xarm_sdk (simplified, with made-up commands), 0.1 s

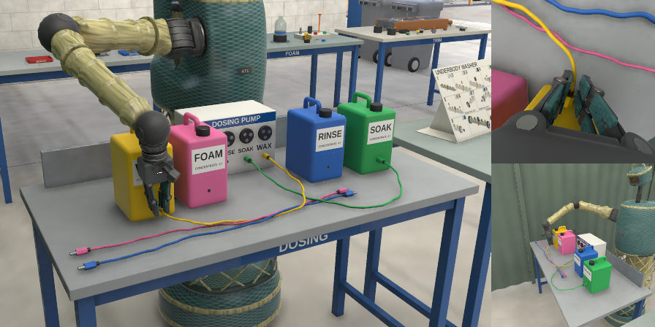R 701 -570 62, -15 10 -98, -4 -100 -9, 16. Base. Camera 2028 -1116 719, -80 49 -35, 52 85 1
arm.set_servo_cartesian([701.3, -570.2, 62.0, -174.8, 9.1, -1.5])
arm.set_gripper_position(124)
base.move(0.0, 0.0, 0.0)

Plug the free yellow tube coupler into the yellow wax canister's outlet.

arm.set_servo_cartesian([693.8, -567.4, 60.3, -184.0, 10.2, -3.0])
arm.set_gripper_position(3)
